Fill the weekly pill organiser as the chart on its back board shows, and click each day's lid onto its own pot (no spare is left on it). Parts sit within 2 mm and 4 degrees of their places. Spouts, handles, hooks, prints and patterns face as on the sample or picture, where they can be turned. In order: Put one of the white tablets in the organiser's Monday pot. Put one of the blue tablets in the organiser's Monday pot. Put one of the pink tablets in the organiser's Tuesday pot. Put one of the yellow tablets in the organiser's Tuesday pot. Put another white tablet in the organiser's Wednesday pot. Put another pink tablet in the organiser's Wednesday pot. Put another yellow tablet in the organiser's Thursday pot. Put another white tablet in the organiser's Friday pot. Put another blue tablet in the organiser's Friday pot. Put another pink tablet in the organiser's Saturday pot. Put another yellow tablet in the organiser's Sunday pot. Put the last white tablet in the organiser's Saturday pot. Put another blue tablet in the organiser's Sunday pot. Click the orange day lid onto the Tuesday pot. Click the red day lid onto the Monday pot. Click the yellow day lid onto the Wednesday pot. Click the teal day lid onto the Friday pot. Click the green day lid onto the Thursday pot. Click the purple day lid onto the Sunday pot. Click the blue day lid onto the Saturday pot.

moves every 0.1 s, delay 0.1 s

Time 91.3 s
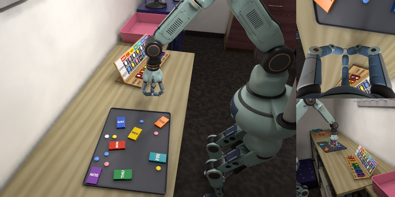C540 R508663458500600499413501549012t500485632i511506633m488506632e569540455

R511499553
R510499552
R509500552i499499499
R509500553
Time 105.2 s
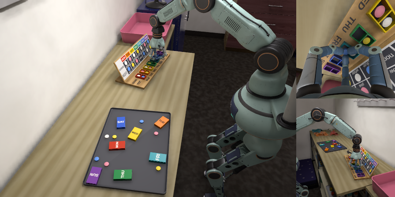C540 R517675561500600500405500530012t500486632i512506632m488507633e569568507

hold
R501503499
R501505499501500501500
R501503499
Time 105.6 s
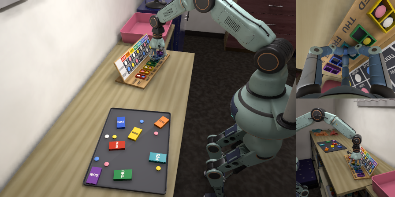C540 R517676561500600500405500530012t500486632i512506632m488507633e569568507

hold
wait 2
Rt500501499i498499499m502499499
Rt500499500i499500500m501500500
Rt500498500i502501500m498501500
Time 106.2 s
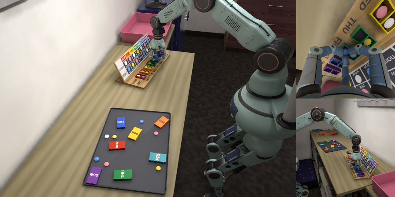C540 R517676560499600501405499530012t500486632i512506632m488507633e569567507

Rt500495500i504502500m496502500
Rt500495500i505503500m495503500
Ri504503500
hold
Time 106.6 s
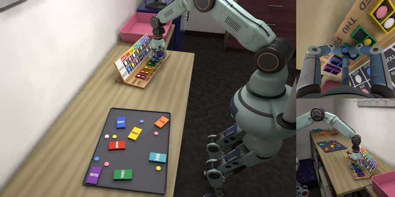C540 R517676560499600501405499530019t500482632i515508632m485508633e569567507

hold
R500497498
R500492496
R500487489t500498500i501501500m499501500
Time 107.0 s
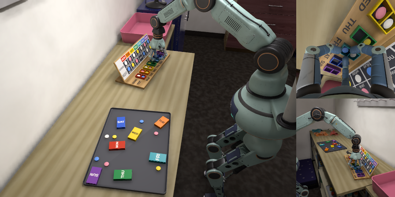C540 R517675560499600501405499530023t500480632i518510632m483510633e569567507

R499485479
R499485469500499500500m499501500
R498487460
R498489453499499499500
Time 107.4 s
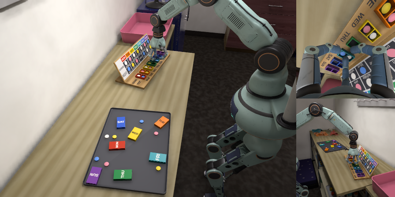C540 R517669549499600501404499529026t500479632i518510633m482510633e570559501

R498491449499499499500
R498493446
R499495447500499500500
R498496447
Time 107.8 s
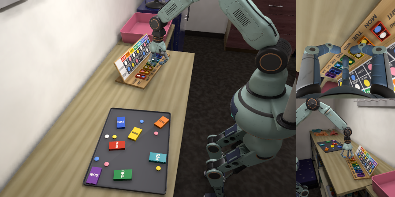C540 R516665526500600501404499528026t500478632i518511633m482511633e571548489

R498496447499499500500
R498497446
R498498446499499499500
R498499447499498499500
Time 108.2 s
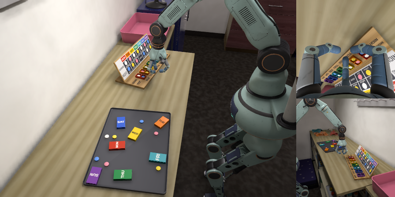C540 R515664503499600501404499527026t500478632i518511633m482511633e572541477

R498500446
R498500446499499500500
R498501447
R498502446499499500500
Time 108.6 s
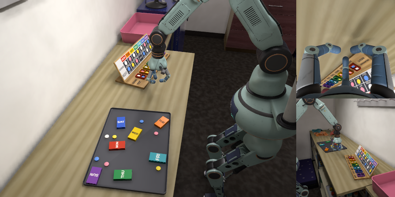C540 R514664479500600501403500525026t500478632i518511633m482511633e572538467

R498502447
R498503446499499500500
R498503447499498500500
R498504446
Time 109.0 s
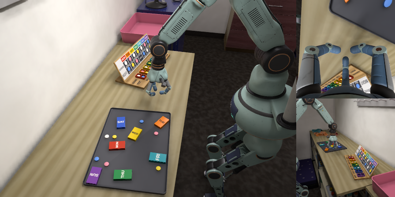C540 R513665456500600501403500523026t500478632i518511633m482511633e572537457

R498505447
R499506447499499500500
R499507448
R498507450499499500500
